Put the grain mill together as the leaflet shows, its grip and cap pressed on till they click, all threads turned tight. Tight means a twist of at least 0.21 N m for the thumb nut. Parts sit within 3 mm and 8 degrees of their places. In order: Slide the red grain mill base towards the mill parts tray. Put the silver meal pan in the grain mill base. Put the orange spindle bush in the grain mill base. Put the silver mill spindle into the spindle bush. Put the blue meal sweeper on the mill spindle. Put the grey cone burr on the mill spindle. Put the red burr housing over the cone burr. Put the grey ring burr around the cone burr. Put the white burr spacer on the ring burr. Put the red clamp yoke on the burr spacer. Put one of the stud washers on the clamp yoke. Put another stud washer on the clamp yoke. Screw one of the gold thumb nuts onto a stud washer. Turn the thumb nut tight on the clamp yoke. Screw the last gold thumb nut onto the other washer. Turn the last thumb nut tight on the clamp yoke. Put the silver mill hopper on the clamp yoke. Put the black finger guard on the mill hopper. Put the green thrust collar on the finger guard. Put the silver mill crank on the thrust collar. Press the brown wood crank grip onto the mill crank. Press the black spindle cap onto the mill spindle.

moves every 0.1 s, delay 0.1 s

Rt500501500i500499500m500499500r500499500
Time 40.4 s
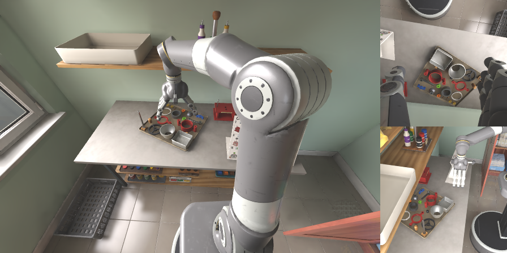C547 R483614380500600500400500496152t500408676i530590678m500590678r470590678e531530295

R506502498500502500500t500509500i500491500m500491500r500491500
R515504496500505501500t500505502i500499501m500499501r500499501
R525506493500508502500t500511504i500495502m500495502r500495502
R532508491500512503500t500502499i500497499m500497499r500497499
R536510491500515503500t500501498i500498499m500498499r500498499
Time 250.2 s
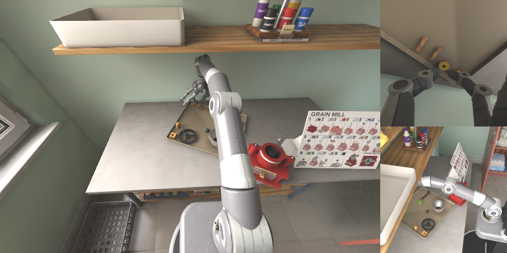C547 R516652455497599510403500474017t500479676i530624657m500519678r470625657e531581350

R500499501500500500500
hold
hold
hold
R500505501
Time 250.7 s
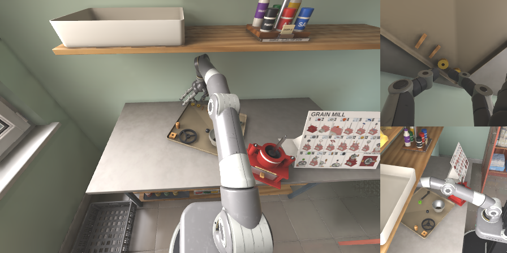C547 R515652456497599510404500473017t500479676i530624657m500519678r470625657e531583351

R499511501
R499514501
R500513500
R500511500
R500508500
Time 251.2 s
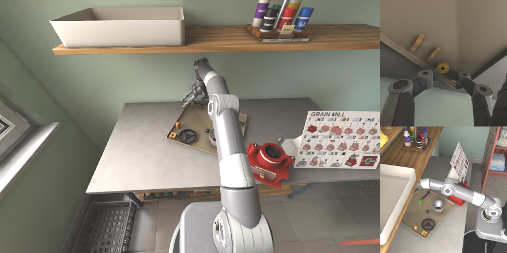C547 R515658456497599510404500473017t500479676i530624657m500519678r470625657e531584352

R500504500
hold
hold
Rt500504500m500496500
Rt500505500m500495500
Rt500505500
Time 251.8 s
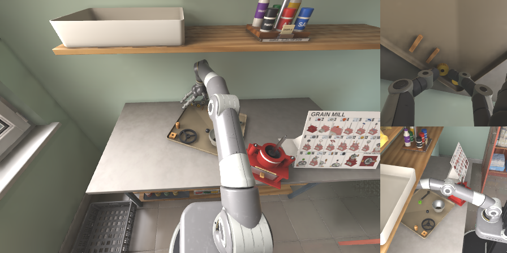C547 R515659456497599510404500473016t500479676i530624657m500518678r470625657e531584352

Rt500505500m500495500
R500501500t500505500m500495500
Rt500505500m500495500
Rt500506500m500494500
Rt500501500m500494500
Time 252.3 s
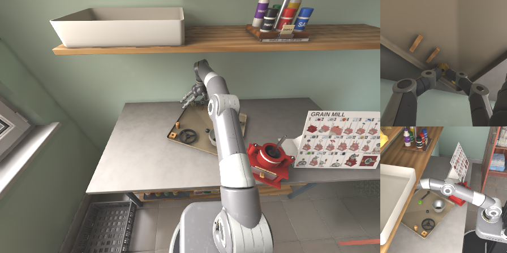C547 R515659456497599510404500473005t500485676i530624657m500513679r470625657e531584352

Rt500505497i500499501m500491496r500499501
Rt500514493i500496504m500479489r500494505
Rt500522489i500493506m500468481r500493506
Rt500524488i500491507m500465480r500492506
R501501500i500490507r500492506
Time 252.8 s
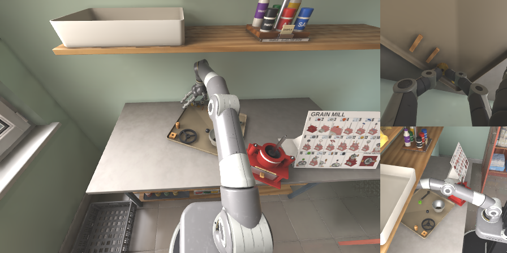C547 R515659456497599510404500473004t500485676i530621661m500512679r470620660e531584352

R501495500500501500500i500493505r500492506
R502487498501503500500r500492505
R507479490501507501500i500501499r500492505
R515476481501511501500r500492505
R522479473501513501500r500492505
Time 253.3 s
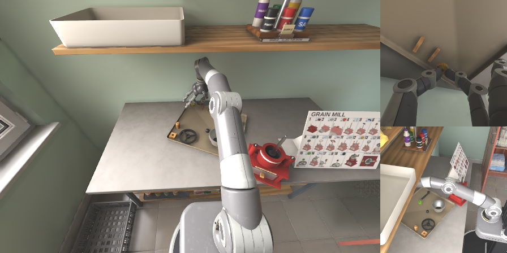C547 R517654454497599511402500479004t500485676i530605672m500512679r470609669e532578349

R528483467501514500500r500492505
R531486463501515501500i500504497r500491504
R533488461500515501500
R534489461500515501500
R533490462500515501500
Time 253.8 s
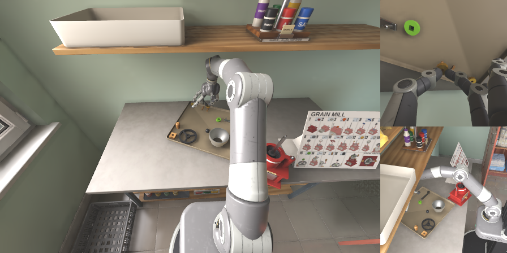C547 R532645436499599515400499506004t500485676i530602674m500512679r470596675e540553331

R534490462499515501500
R535489463499516501500
R534489463499516501500
R534488463499516500500
R533487463499516500500
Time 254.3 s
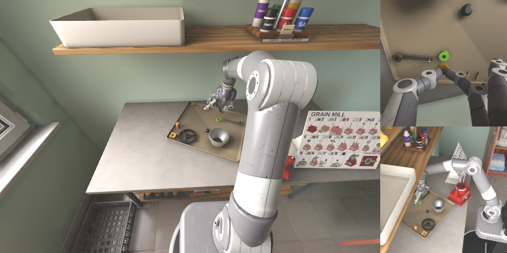C547 R551639415502599515407496536004t500485676i530601674m500512679r470595676e544538312

R533486463499516501500
R533485463499516501500
R533485463499516500500
R532484462498516500500
R531483462498515501500
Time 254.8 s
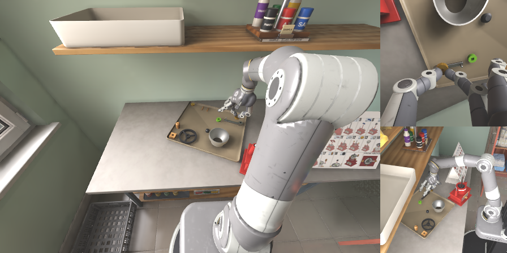C547 R570631394505599514423495563004t500485676i530601674m500512679r470595676e545530294

R530483462498515501500
R528482461498515500500
R527482460498514500500
R526483459498514500500
R526484459498513500500
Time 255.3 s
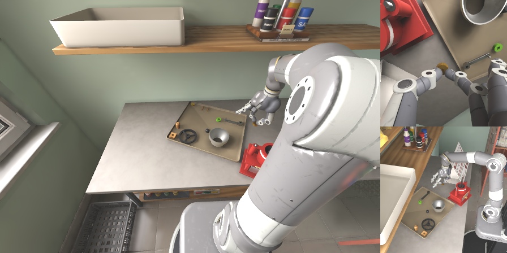C547 R586622372507599510444495583004t500485676i530601674m500512679r470595676e543525278

R525484458498512500500
R524485456498511500500
R522487455498511500500
R521489454498510499500
R520493454498509499500
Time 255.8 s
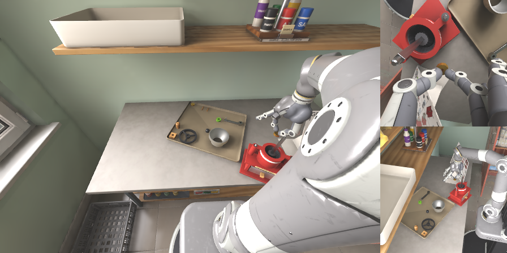C547 R600614347509599507465497594004t500485676i530601674m500512679r470595676e539524263

R518498458498508500500
R515503464498506500500
R510510475498504500500
R505514487498503499500
R501510496
